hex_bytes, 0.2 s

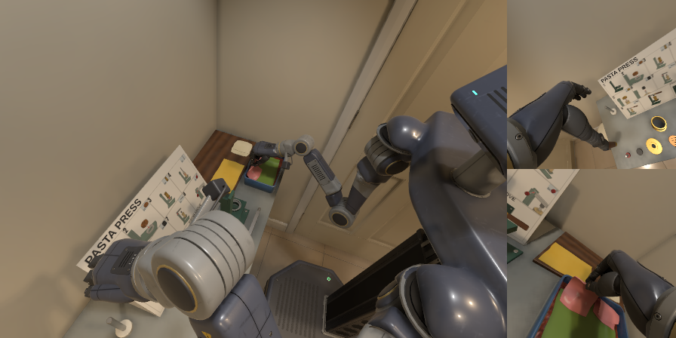R 89 728 678, -28 96 9, -90 -29 31, 0, tips 12 41 125, 17 50 125, 6 44 65, -9 40 58, -21 40 53. L -123 417 121, 0 100 0, 97 0 -26, 96, tips 15 12 123, 21 -106 124, 4 -106 125, -13 -107 122, -28 -104 102. Base. Camera 1603, 9 74 66, 99 -12 0

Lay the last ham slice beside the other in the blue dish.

7F27C579685A7F680CFFF8008008008008008008008077F47F480D7F67FE8037F3800800800800800800000800800800800800800800800800800800800800800800800800800
